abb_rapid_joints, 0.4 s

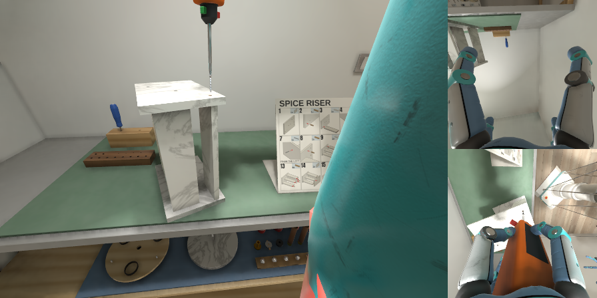R joints 90 90 -59 111 -64 106 142, 367 -367 505, 1 1 -100, 9 100 1, 35, tips 0 -23 122, 26 0 122, 0 26 123, -22 0 122. L joints 8 83 -56 107 51 42 -41, 400 352 232, 74 -67 -2, 49 57 -66, 126, tips 0 86 115, 86 0 115, 0 -86 115, -86 0 115. Torso joints 624. Base. Head -55 30. Camera 128 -74 403, 50 -71 -50, -82 -58 0
T_ROB_R: MoveAbsJ [90.5,89.8,-59.1,110.6,-64.3,106.1,141.7], vmax, fine, tool0;
T_ROB_R: g_MoveTo 35.3;
T_ROB_R: Set_thumb [0.0,-22.6,122.2];
T_ROB_R: Set_index [26.5,0.0,122.5];
T_ROB_R: Set_middle [0.0,26.1,122.5];
T_ROB_R: Set_ring [-22.4,0.0,122.0];
T_ROB_L: MoveAbsJ [7.5,82.8,-56.0,107.2,51.3,42.1,-40.6], vmax, fine, tool0;
T_ROB_L: g_MoveTo 126.1;
T_ROB_L: Set_thumb [0.0,86.3,114.9];
T_ROB_L: Set_index [85.8,0.0,115.0];
T_ROB_L: Set_middle [0.0,-85.8,115.2];
T_ROB_L: Set_ring [-86.2,0.0,114.7];
Set_torso [623.5];
Set_base [0.0,0.0,0.0];
Set_head [-54.8,29.9];

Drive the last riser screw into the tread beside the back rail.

T_ROB_R: MoveAbsJ [90.2,89.9,-59.1,111.0,-64.4,105.8,141.8], vmax, fine, tool0;
T_ROB_R: g_MoveTo 20.9;
T_ROB_R: Set_thumb [0.0,14.2,93.3];
T_ROB_R: Set_index [-22.4,0.0,77.5];
T_ROB_R: Set_middle [0.0,-22.2,76.3];
T_ROB_R: Set_ring [23.3,0.0,76.3];
T_ROB_L: Set_thumb [0.0,86.2,114.9];
T_ROB_L: Set_index [85.5,0.0,115.0];
T_ROB_L: Set_middle [0.0,-86.1,115.2];
T_ROB_L: Set_ring [-86.2,0.0,115.2];
Set_base [-0.2,0.0,0.0];
